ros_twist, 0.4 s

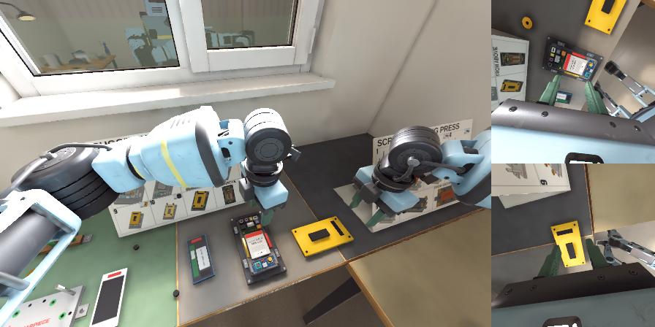R 433 -325 136, 0 0 -100, -97 -25 0, 48. L 427 -51 178, 0 -1 -100, -93 -35 0, 46. Base. Head -3 41. Camera 190 -5 538, 75 -4 -66, -5 -100 0

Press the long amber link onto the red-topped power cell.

right_twist: {linear: {x: 0.000, y: 0.000, z: 0.000}, angular: {x: 0.00, y: 0.00, z: 0.00}}
right_gripper: {position: 0.048}
left_twist: {linear: {x: -0.005, y: 0.281, z: 0.023}, angular: {x: 0.00, y: 0.00, z: 0.45}}
left_gripper: {position: 0.046}
cmd_vel: {linear: {x: 0.000, y: 0.000}, angular: {z: 0.000}}
head: {pan: 0.00, tilt: 0.00}
